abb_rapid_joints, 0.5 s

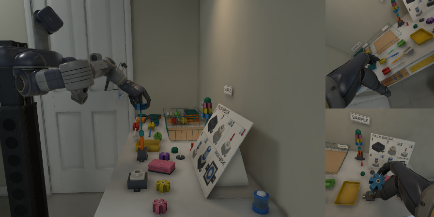R joints 34 97 -81 113 58 -84 109, 495 -52 1030, 15 35 -92, 93 -37 1, 47, tips 14 16 124, 24 77 126, 6 78 125, -10 41 59, -22 40 54. L joints -82 -66 147 121 87 -113 7, 292 407 1070, 0 0 -100, -100 0 0, 96, tips 15 12 123, 21 -106 124, 4 -106 125, -13 -107 122, -28 -104 102. Torso joints 535. Base. Camera 572 -1153 1204, 3 98 -17, 100 -3 -2
T_ROB_R: MoveAbsJ [33.9,96.7,-80.7,112.5,58.1,-84.3,108.9], vmax, fine, tool0;
T_ROB_R: g_MoveTo 46.9;
T_ROB_R: Set_thumb [14.4,15.5,124.0];
T_ROB_R: Set_index [23.8,77.4,125.7];
T_ROB_R: Set_middle [6.2,77.6,125.3];
T_ROB_R: Set_ring [-10.3,40.9,59.2];
T_ROB_R: Set_little [-21.5,40.4,53.5];
T_ROB_L: MoveAbsJ [-82.1,-66.3,147.0,120.6,86.9,-113.4,7.0], vmax, fine, tool0;
T_ROB_L: g_MoveTo 96.0;
T_ROB_L: Set_thumb [15.0,12.0,123.1];
T_ROB_L: Set_index [21.1,-105.6,124.2];
T_ROB_L: Set_middle [4.0,-106.2,125.3];
T_ROB_L: Set_ring [-12.6,-106.9,121.5];
T_ROB_L: Set_little [-28.1,-104.4,102.2];
Set_torso [534.9];
Set_base [0.0,0.0,0.0];

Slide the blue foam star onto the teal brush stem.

T_ROB_R: MoveAbsJ [34.0,89.8,-92.2,113.9,46.4,-78.6,114.5], vmax, fine, tool0;
T_ROB_R: g_MoveTo 32.4;
T_ROB_R: Set_thumb [15.4,20.9,124.1];
T_ROB_R: Set_index [23.4,73.8,125.4];
T_ROB_R: Set_middle [6.2,74.6,124.6];
T_ROB_R: Set_ring [-9.7,40.3,59.4];
T_ROB_R: Set_little [-21.0,40.4,53.5];
T_ROB_L: MoveAbsJ [-82.1,-66.3,147.0,120.6,86.9,-113.4,6.9], vmax, fine, tool0;
Set_base [0.0,-0.2,0.0];
